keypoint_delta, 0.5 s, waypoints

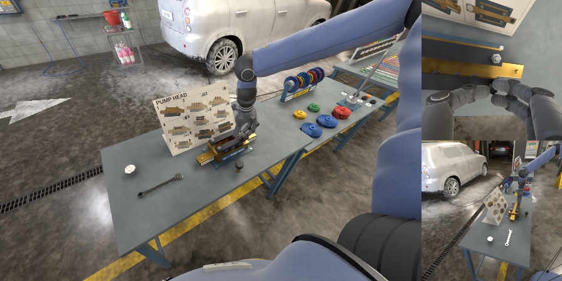R 174 585 597, 14 99 10, 80 -17 58, 3, tips 0 -15 159, 15 11 160, -15 10 160. Base. Head -15 46. Camera 696, 0 72 69, 100 0 0

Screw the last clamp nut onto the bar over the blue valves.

R518506512469499479462507474t500505498i500496497m500496497 B500500500
